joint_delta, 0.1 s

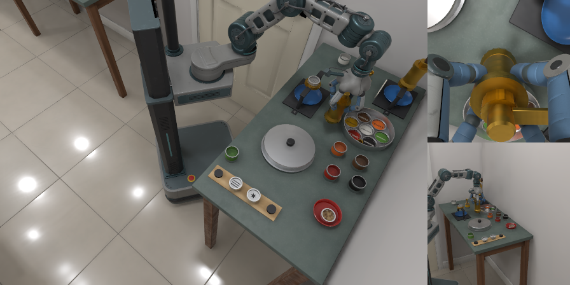R joints -6 60 32 73 0 75 -73, 493 -351 144, 0 0 -100, 94 33 0, 45, tips 0 -32 155, 32 0 156, 0 32 156, -32 0 156. Torso joints 589. Base. Camera -151 -918 959, 14 52 -84, 97 -24 2

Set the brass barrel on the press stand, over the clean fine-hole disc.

R527466465467502567420485t500536477i447500458m500447457r553500458 B500500500
